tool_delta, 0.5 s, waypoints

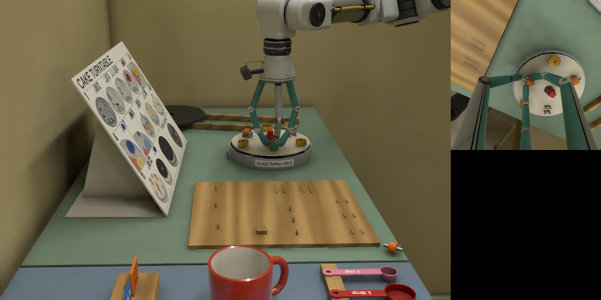R 108 401 1123, 0 100 0, -3 0 100, 20, tips 0 -16 200, 15 8 200, -14 8 199. Base. Camera 459, 0 35 94, 100 1 0

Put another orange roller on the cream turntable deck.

R500500502500500500510t500494500i503505500m496504500 B500500500
